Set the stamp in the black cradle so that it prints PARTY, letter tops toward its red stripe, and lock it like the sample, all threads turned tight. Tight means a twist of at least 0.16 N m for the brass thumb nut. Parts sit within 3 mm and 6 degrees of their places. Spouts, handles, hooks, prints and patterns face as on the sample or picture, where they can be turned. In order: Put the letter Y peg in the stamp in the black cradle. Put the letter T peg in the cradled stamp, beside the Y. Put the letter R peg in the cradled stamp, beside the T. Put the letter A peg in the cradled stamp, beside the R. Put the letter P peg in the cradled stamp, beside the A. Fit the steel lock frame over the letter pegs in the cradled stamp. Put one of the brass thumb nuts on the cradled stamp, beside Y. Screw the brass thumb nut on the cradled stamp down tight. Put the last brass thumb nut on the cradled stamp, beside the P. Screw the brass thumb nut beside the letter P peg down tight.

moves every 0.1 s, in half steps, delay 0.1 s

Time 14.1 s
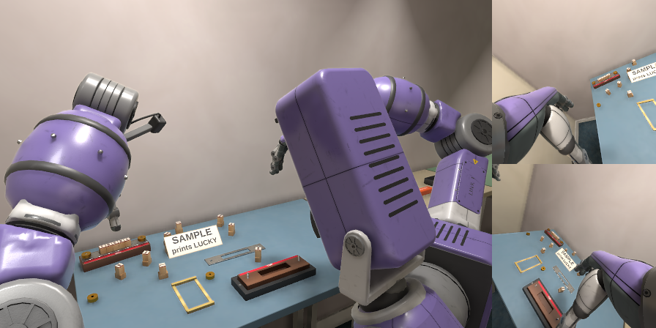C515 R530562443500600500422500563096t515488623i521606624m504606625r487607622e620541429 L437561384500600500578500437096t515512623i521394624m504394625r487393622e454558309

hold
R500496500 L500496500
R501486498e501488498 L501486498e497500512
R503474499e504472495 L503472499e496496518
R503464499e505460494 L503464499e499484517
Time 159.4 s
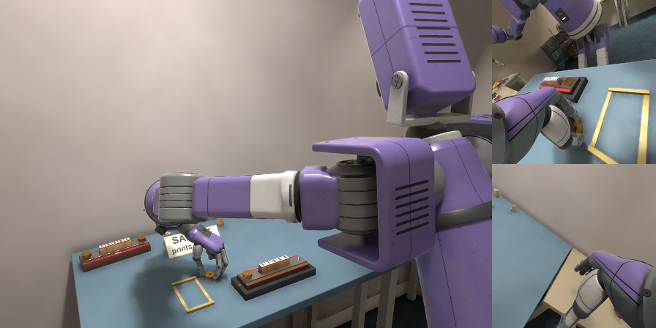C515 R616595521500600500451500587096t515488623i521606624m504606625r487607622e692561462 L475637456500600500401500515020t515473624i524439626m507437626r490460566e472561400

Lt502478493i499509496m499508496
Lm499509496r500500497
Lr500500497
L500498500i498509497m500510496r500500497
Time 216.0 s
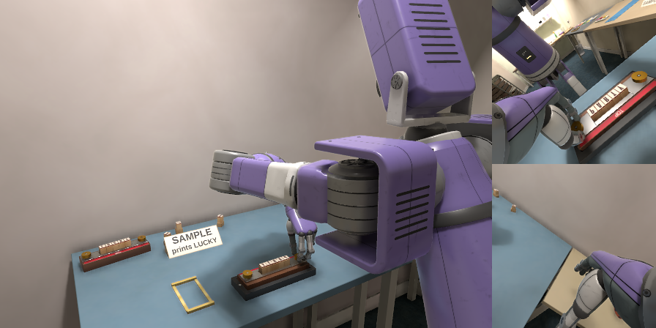C515 R616595521500600500451500587096t515488623i521606624m504606625r487607622e692561462 L537628464501600500461500592020t519471624i524435626m505436625r490457555e494557431

L500498500500498500500t499502500i500497500m500497500
L502492501500484500500t498505500i500495500m500495500r500501503
L502488501500466500500t498504500r500501505e481490484
L501490498500442500500t498503500m501497500r500500506e464492468
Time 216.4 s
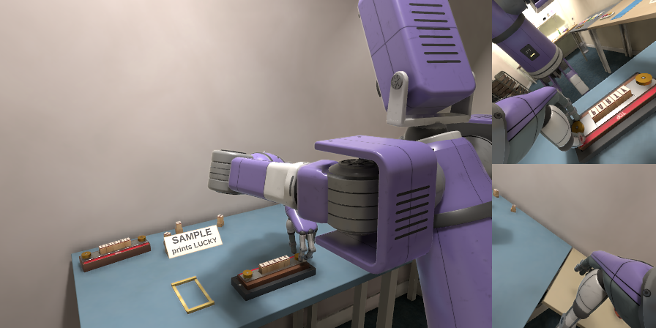C515 R616595521500600500451500587096t515488623i521606624m504606625r487607622e692561462 L538626464500600500449500586029t517475624i524431626m506431625r490458558e492556429

L500498500500426500500t498501500r500501506e455498455
L500506500500436500500r500501505
L500512500500454500500t499497500i500504500m500503500r500502504
L500512500500476500500t499495500i500506500m500505500
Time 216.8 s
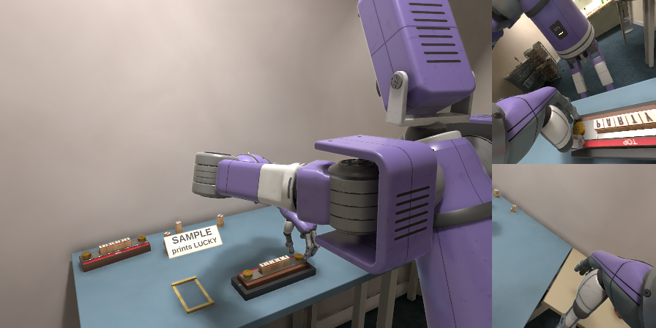C515 R616595521500600500451500587096t515488623i521606624m504606625r487607622e692561462 L538627464500600500416500554030t515475624i524431626m506431625r490459565e484557421

L500506500i500507499
Lt500496500i500507499m500505500
L500500500501500498500t500501500i500504500m500505500
Li500501500m500505500
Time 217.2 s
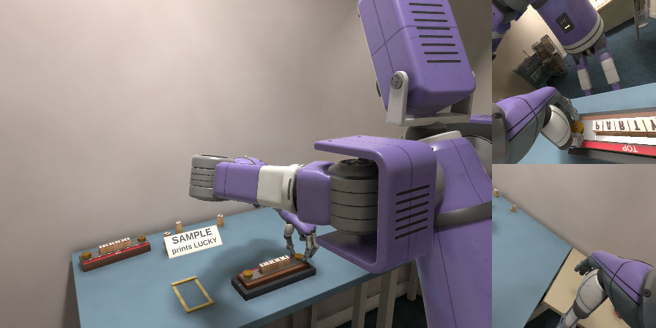C515 R616595521500600500451500587096t515488623i521606624m504606625r487607622e692561462 L538628464500600500414500551020t515472625i524437626m506437625r490460566e483557421

L500500500500502500500m500505500
L500502500500512500500t501494499i499504499m500502499
L498502499500522500500t502484496i498509498m499506497r500499498
L497500501500526500500t502480494i498511497m499508496r500500497
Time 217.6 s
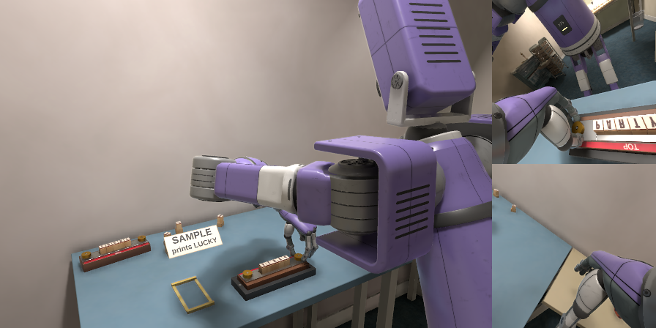C515 R616595521500600500451500587096t515488623i521606624m504606625r487607622e692561462 L538628464501600500419500558018t515471624i524437626m506440625r490460565e485558422

L500500500500528500500i498511496e518494522
L500500500499528502500t501481494i498514495m500508496r500500497
L500500500499528502500t500478493i498515495m500509496r500500497
L500500500500528500500t499475491i498517494
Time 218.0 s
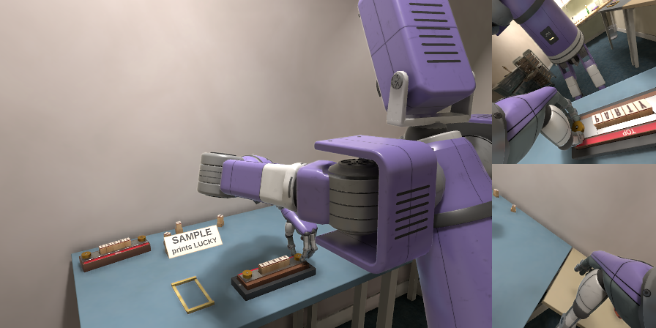C515 R616595521500600500451500587096t515488623i521606624m504606625r487607622e692561462 L538628464500600500433500574016t518470624i524437626m505442624r490460561e489557426

L498500499500528500500t498474490r500499497
L498500499500526500500m500509496
L498500499500528500500t496475491r500499497
L498500499500528500500
